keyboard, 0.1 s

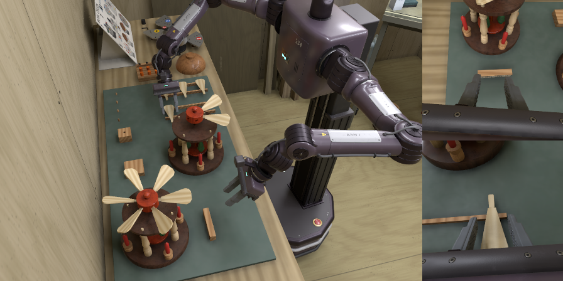R -178 1083 1211, 15 76 -63, -97 1 -23, 48. L 52 931 660, -61 79 -6, -9 0 100, 37. Base. Camera 1127, 0 72 69, 100 0 0

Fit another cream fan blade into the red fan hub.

R> f2
